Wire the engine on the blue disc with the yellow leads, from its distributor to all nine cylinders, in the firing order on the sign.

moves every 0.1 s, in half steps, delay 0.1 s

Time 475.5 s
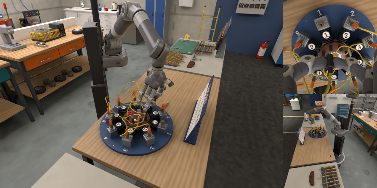C534 R511642444495600504419499441008t500483657i530603673m500514660r470595676e480540528

R406500531507566505500
R408502532507566505500
R406502533509566505500
R408508532511564502500
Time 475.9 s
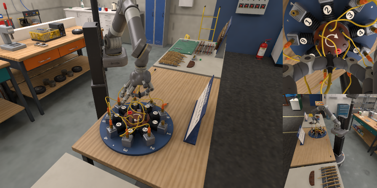C534 R490642451497599511401498488008t500483657i530603673m500514660r470595676e474534532

R415518535513560502500
R437540537514548502500
R462564539518532499500
R486578535518516497500
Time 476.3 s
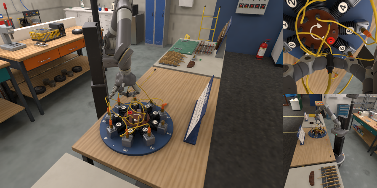C534 R476651460503597523403497525008t500483657i530603673m500514660r470595676e471534530

R503582530518504497500
R509582531518500497500
R509582531515500495500e501544459
R507578527513500496500e497544462
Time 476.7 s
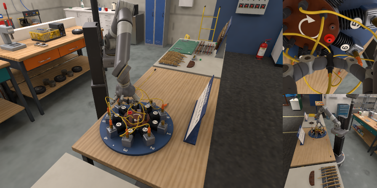C534 R478669467506593535404496527008t500483657i530603673m500514660r470595676e472544521

R504568522511500496500
R504548513
R503528506
R500512502
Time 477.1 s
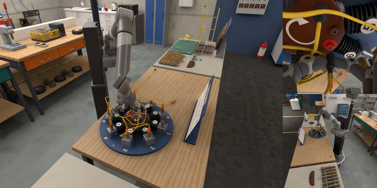C534 R478680470508591540404497527008t500483657i530603674m500514660r470595676e473551515

R500504502
hold
hold
hold
